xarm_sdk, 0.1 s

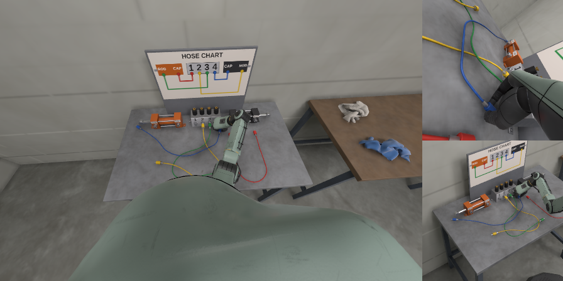R 643 -293 20, 29 -17 -94, 51 86 0, 5, tips 19 38 149, 21 73 150, 8 52 89, -13 48 79. Base. Head -20 57. Camera 95 -24 831, 51 -19 -84, -35 -94 0
arm.set_servo_cartesian([642.8, -293.0, 20.0, -179.9, 19.7, 149.6])
arm.set_gripper_position(39)
arm.move_thumb(19.2, 38.1, 148.9)
arm.move_index(21.1, 72.7, 150.2)
arm.move_middle(8.2, 52.2, 88.8)
arm.move_ring(-13.3, 48.2, 78.9)
base.move(0.0, 0.0, 0.0)
head.move(-20.3, 57.4)

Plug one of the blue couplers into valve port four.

arm.set_servo_cartesian([642.8, -293.1, 24.9, -179.8, 19.6, 149.6])
arm.set_gripper_position(0)
arm.move_thumb(22.3, 62.1, 140.8)
arm.move_index(25.1, 48.7, 141.2)
arm.move_middle(8.2, 52.2, 84.8)
arm.move_ring(-13.3, 48.0, 75.4)
